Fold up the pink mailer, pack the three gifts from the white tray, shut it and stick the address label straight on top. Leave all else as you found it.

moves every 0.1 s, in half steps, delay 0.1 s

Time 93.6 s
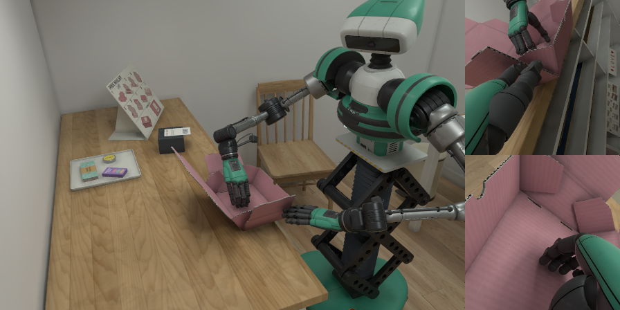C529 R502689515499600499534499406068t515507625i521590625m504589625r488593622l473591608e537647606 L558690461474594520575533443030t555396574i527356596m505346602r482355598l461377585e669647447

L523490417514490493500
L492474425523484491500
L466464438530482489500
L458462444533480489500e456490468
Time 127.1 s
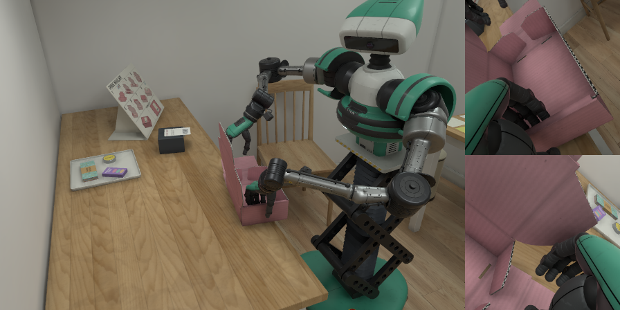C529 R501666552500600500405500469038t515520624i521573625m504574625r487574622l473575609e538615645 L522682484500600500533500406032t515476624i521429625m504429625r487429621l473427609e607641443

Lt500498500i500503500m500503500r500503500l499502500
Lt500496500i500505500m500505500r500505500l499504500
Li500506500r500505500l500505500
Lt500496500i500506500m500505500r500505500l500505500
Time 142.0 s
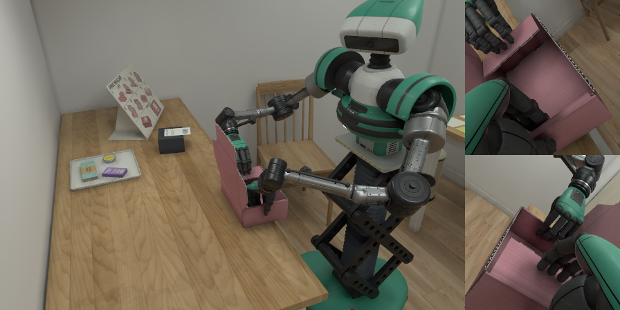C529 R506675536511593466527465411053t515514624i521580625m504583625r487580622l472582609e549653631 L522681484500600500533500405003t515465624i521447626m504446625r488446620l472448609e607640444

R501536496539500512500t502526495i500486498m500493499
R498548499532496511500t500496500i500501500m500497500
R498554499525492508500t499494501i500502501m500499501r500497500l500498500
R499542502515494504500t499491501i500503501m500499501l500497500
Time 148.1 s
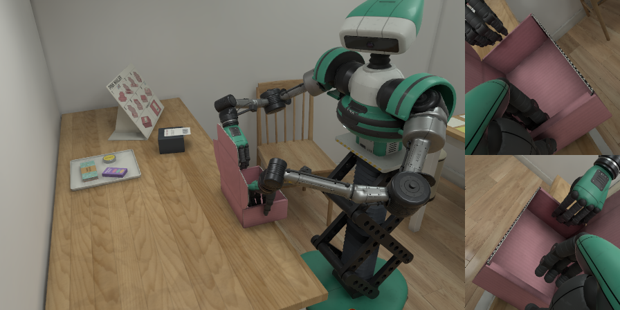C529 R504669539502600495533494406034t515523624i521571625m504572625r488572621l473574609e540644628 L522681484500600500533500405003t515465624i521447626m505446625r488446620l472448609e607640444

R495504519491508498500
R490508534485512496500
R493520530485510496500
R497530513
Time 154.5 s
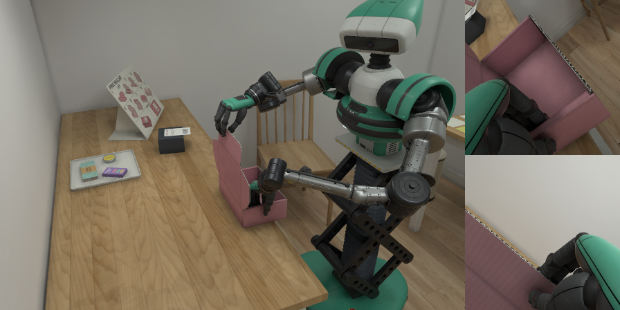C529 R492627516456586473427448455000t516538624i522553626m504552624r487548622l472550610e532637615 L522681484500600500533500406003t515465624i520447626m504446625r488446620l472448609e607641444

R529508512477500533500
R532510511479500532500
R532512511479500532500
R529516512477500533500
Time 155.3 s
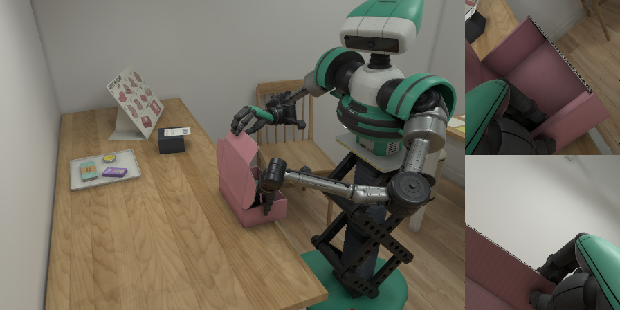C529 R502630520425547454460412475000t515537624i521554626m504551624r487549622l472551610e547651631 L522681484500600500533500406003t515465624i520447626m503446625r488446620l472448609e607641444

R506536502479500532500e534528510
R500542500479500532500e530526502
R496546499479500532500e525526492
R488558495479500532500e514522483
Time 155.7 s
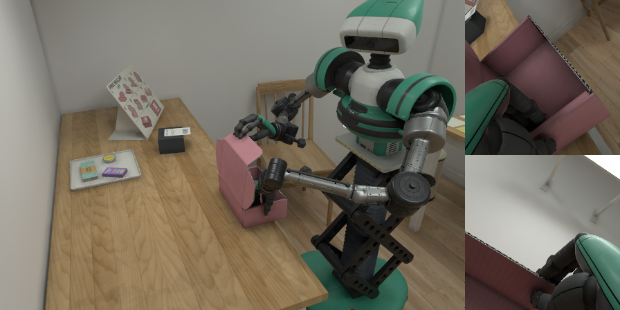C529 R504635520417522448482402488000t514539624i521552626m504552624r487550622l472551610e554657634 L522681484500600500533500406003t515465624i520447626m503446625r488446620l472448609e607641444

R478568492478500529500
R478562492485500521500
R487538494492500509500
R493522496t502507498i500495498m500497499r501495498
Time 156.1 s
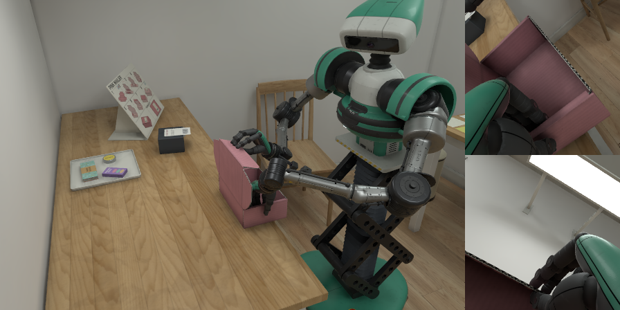C529 R501644519415499447502400500001t514538624i521553626m503555625r486554623l473550609e555661629 L522681484500600500533500406003t515465624i520447626m503446625r488446620l472448609e607641444

Rt500499500i500498499m500497499r500497499l500499500
Ri500499500m500498499r500498499l500501500
Rt500499500i499500500m500499499r501499499l500503500
Rt500499499i499500499m501500498r501499499l500502500
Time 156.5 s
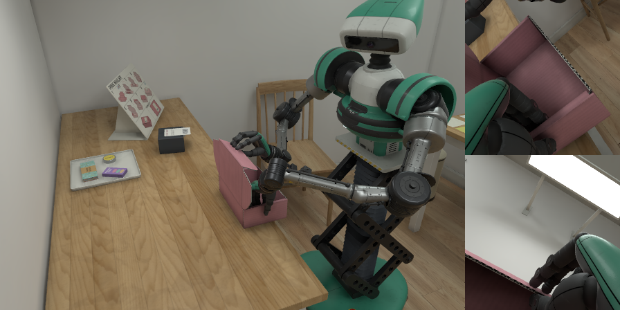C529 R501645519415499447502400500006t514535624i522555627m503557626r486556624l473550609e555661628 L522681484500600500533500406003t515465624i520447626m503446625r488447620l472448609e607641444

R496506499t500498500i500501499m501500498r501500499l500503500
Rt501492500i500512499m501506499r500509498l500512500
Rt501488501i500515498m500512500r500514497l499516500
Rt501492500i500516497m500513499r501513497l500511500
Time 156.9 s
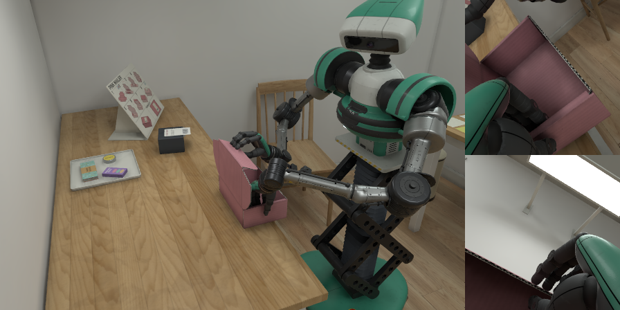C529 R501645519415499447501400500017t514530624i521563626m504562625r486563623l473559609e555661628 L522681484500600500533500406003t515465624i520447626m503446625r488446620l472448609e607641444

Ri500506499m501509499r502509498l500509500
Ri500500501r501502500l500505500
Ri500496501m500499501r500498501l500504499
R506506502i500496501m500496501r500496501
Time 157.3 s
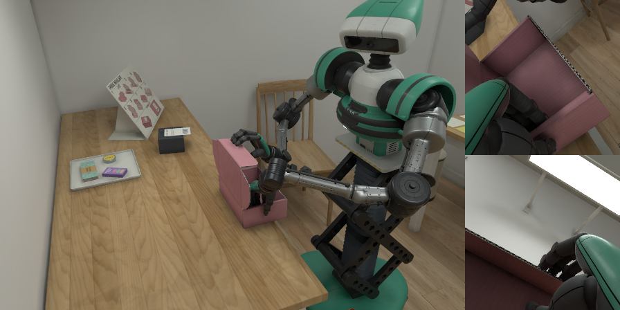C529 R501646519415500447500400500034t515525624i521573625m505574624r488574621l472572609e555661628 L522681484500600500533500406003t515465624i520447626m503446625r488446620l472448609e607641444

R519514508i500495500m499495501l500501500
R531524513r500496500l500499500
R535526514m500496499
R549526523500500497500i500496499m500496499l500499500
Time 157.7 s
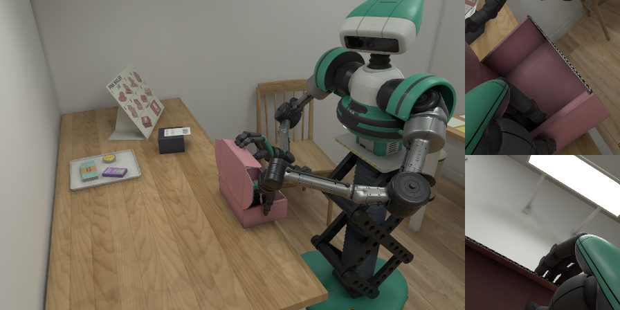C529 R505648521415500447500400500032t515524624i521570626m504571626r488571622l473572609e557662630 L522681484500600500533500406003t515465624i520447626m503446625r488446620l472448609e607641444

R572524542504500493500r500497500
R565520560507502485500m500496499
R530516567513506475500i500499500
R492512566517510467500i500502500m500501500r500501500
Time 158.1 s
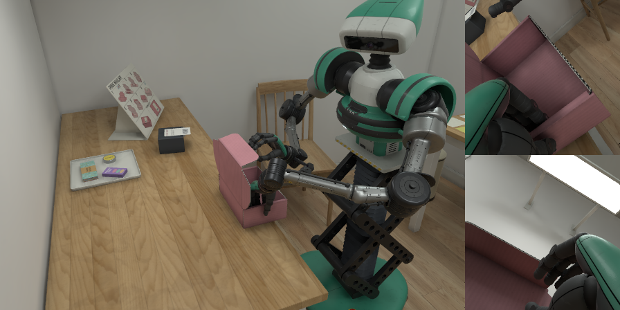C529 R517653529415507448493400497028t515524624i521567625m504568625r488568622l473572609e563661638 L522681484500600500533500406003t515465624i520447626m503446625r488446620l472448609e607641444

R473512561518512466500r500502500
R465510557518512466500e497450550
R464512556520512464500
R463508553520510464500
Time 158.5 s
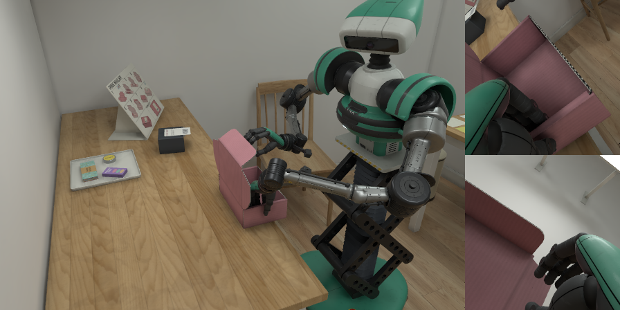C529 R511656542416534457469406486029t515524624i521569625m504569625r488570622l473572609e565653650 L522681484500600500533500406003t515465624i520447626m503446625r488446620l472448609e607641444

R466510547518510463500
R465506539517510464500
R466504531515510463500
R465502526515508463500
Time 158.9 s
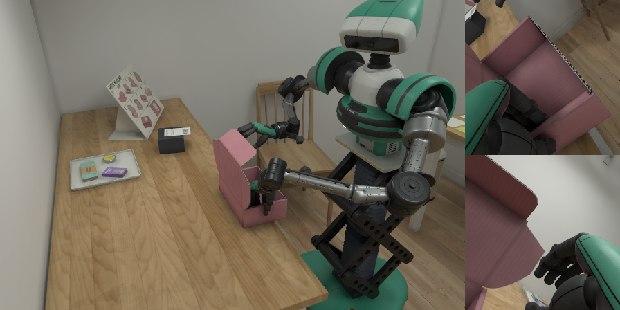C529 R504659551426559468446419478029t515524624i521569625m504569625r488570622l473572609e563642657 L522681484500600500533500406003t515465624i520447626m503446625r488446620l472448609e607640444

R466502521515508460500
R466504521515508460500
R466504521514508462500
R465504520514508462500
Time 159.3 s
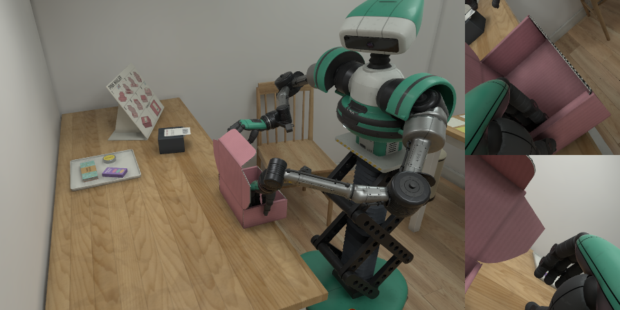C529 R498660556443579478425439474029t515524624i521569625m504569625r488570622l473572609e559636658 L522681484500600500533500406003t515465624i520447626m503446625r488446620l472448609e607640444

R465502520514510462500 Lt502464482l500501500
R465504520514508462500e470488483
R465504520514508462500e470490480
R473504517511506468500
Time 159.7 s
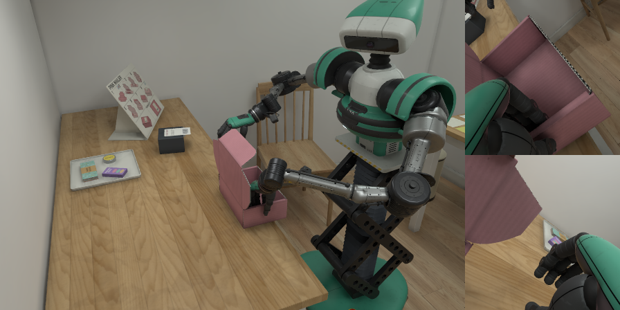C529 R491662561465593489411463474029t515524624i521569625m504569625r488570622l473572609e554633656 L522681484500600500533500406003t515465624i520447626m503446625r488446620l472448609e607641444

R488500508
R497500503
hold
hold
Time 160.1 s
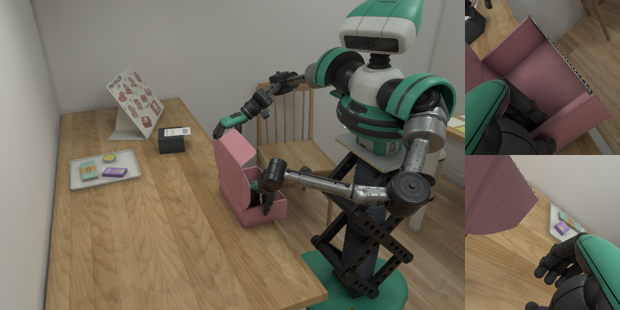C529 R489662563475597493407474475029t515524624i521569625m504569625r488570622l473572609e551633654 L522681484500600500533500406003t515465624i520447626m503446625r488446620l472448609e607640444

R474484497506498500500t500497500i500503500m500503500r500503500l500503500 L488488490500498500500
R445470493510496498500i500504500m500504500 L478478479
R427462494513496497500t500495500i500505500m500505500r500505500l500505500 L479480482
R427464494513496497500t500497500r500503500l500502500 L491492492
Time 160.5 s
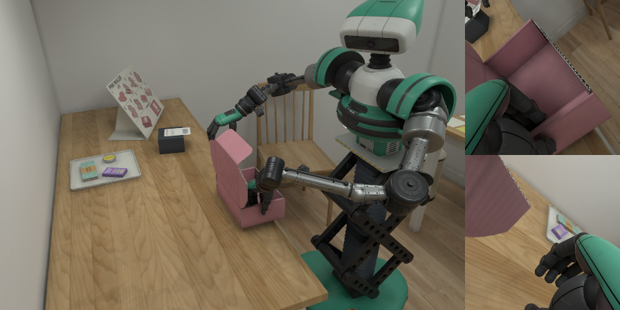C529 R482658562476597497407476472035t515522624i521572625m504572625r488573622l473575609e548633650 L520679481500600500534500406003t514465624i520447626m503446625r488446620l472448609e606640444

R430462493513496500500t500495500i500505500m500505500r500505500l500505500
R430460493513494500500t500497500i500502500m500502500r500502500l500502500
R430460493511494499500t500494500i500505500m500505500r500505500l500505500
R430460493513496497500t500497500i500502500m500502500r500502500l500502500
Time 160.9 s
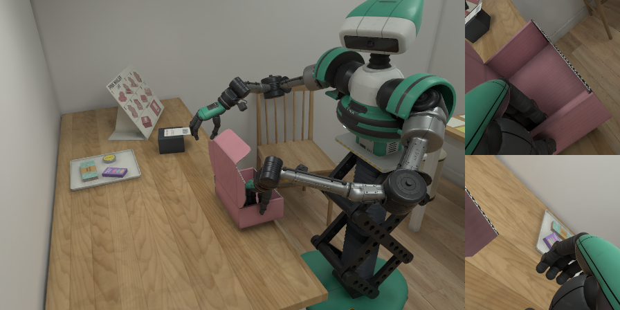C529 R468651561478597505408480467044t515517624i521576625m504577625r488577622l473579609e541633641 L519678481500600500534499406003t514465624i520447626m503446625r488446620l472448609e605639444

R430462493513496497500t500494500i500506500m500506500r500506500l500506500
R430462493513496500500t500498500i500502500m500502500r500502500l500502500e466472450
R430462493513496500500t500494500i500506500m500506500r500506500l500504500
R430460493513496500500t500498500i500502500m500502500r500502500l500502500
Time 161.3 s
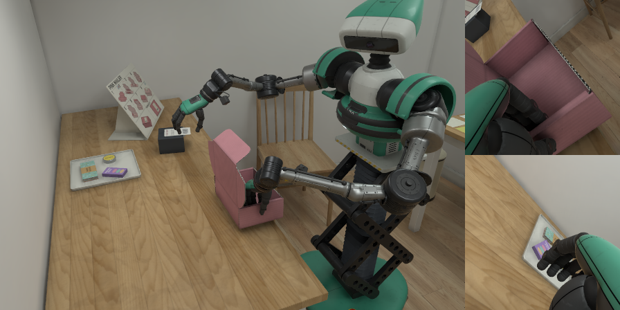C529 R454643560479597513408485463054t515512624i521581625m504582625r487582622l473584609e533629630 L519678481500600500534499406003t514465624i520447626m503446625r488446620l472448609e605639444

R430460493511494499500t501493500i500507500m500507500r500507500l500504500 Lt501464482l501502499
R430460496513494500500t501498500i500502500m500502500r500502500l500502500
R429460495513496500500t500494500i500506500m500506500r500506500l500504500
R427460494513496500500t500498500i500502500m500502500r500501500l501500500
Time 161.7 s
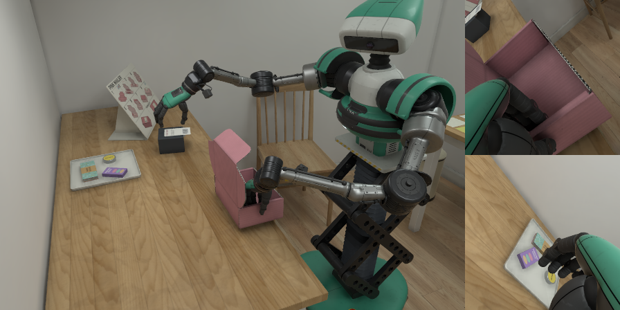C529 R440635559481596521410491458065t515507624i521587625m504587625r487588622l473588609e528622618 L519678481500600499534499406003t514465624i520447626m503446625r488446620l472448609e605639444

R427460494513496500500t500493500i500507500m500507500r500507500l500505499
R433462496512496502500l500505498
R457474498
Rl499503499
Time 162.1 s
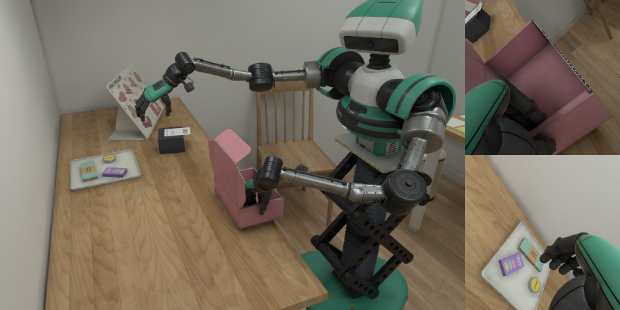C529 R426628558481594528411496455078t515500624i521594625m504594625r487594622l473594607e525610601 L519678481500600500534499406003t514465624i520447626m503446625r488446620l472448609e605639444

hold
hold
R500500500500500500500
hold
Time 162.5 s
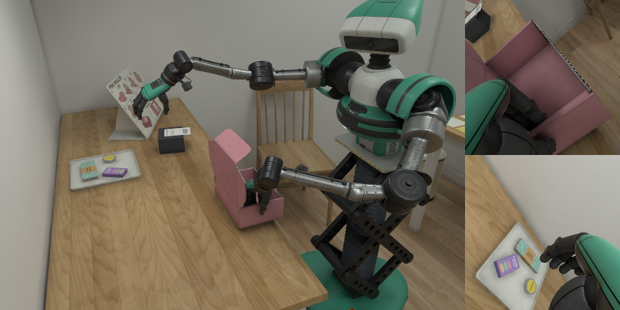C529 R425628558480594528411495455080t515500624i521594625m504594625r487595622l472596607e525607598 L519678481500600500534499406003t514465624i520447626m503446625r488446620l472448609e605639444

hold
hold
hold
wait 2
R502498501
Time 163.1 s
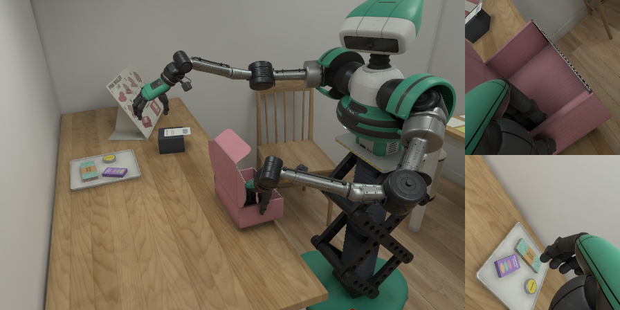C529 R425628558481594528411495455080t515500624i521594625m504594625r487595622l472596607e525607598 L519678481500600500534499406003t514465624i520447626m503446625r488446620l472448609e605639444

hold
L500498503
hold
hold
B501499500
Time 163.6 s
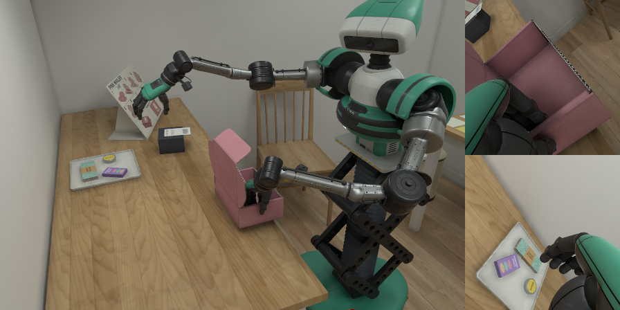C529 R426628558481594528411495455080t515500624i521594625m504594625r487595622l472596607e525607598 L519678481500600500534499406003t514465624i520447626m503446625r488446620l472448609e605639444

B505498500
B511495500
B516492500
B522489499
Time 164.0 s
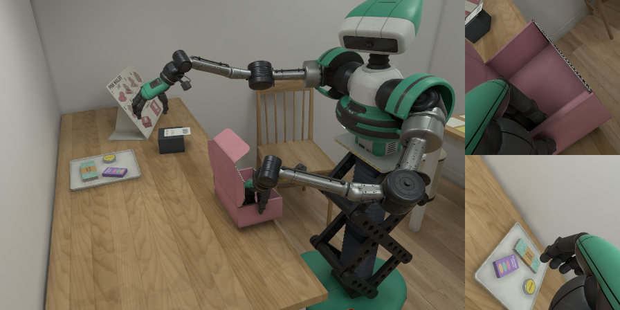C529 R424627558480594528411495455080t515499624i521594625m504594625r487595622l472596607e523607598 L517678481500600500534500406003t514465624i520447626m503446625r488446620l472448609e602639444

B527487499
B531485499
L498500499 B534483500
B537482499
